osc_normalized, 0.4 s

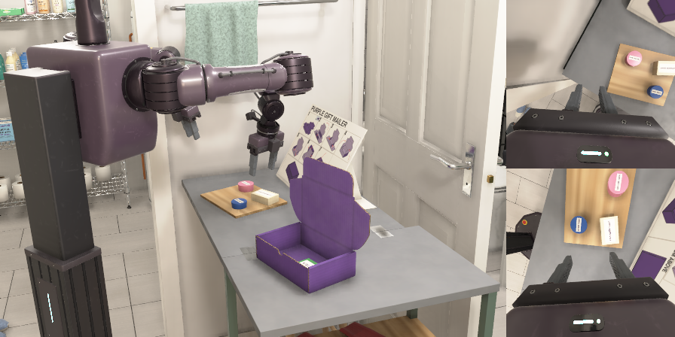R 523 -135 150, 3 22 -97, 99 -15 0, 71. L 558 192 207, 32 1 -95, -17 -98 -7, 32. Base. Camera -806 -1172 716, 74 60 -32, 62 -79 -4

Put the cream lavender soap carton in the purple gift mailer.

[0.379, 0.228, -0.273, 0.005, 0.000, 0.033, -0.29, 0.000, 0.002, -0.001, 0.000, 0.000, 0.000, 0.43, 0.000, 0.000, 0.000]
